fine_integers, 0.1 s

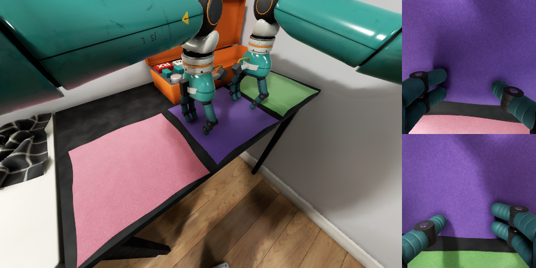R 494 -297 18, -1 1 -100, 95 31 -1, 50, tips 0 -34 145, 12 32 146, -12 32 146. L 440 -114 20, 1 1 -100, -96 -29 -1, 50, tips 0 34 145, 12 -33 147, -12 -33 147. Base. Head -20 48. Camera 182 -27 277, 63 -23 -74, -34 -94 0
49394,-29681,1810,-18323,-25371,3,4961,0,-3427,14522,1151,3244,14636,-1152,3244,14636,44014,-11352,1987,-25127,18714,-26,4957,0,3375,14543,1152,-3275,14667,-1151,-3310,14651,0,0,0,-3491,8390

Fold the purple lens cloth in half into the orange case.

49380,-29718,1576,-18321,-25375,5,4952,0,-3373,14538,1151,3281,14642,-1151,3280,14642,44003,-11366,1807,-25120,18837,-55,4994,0,3386,14547,1151,-3279,14665,-1152,-3327,14649,-1,0,-2,-3479,8392
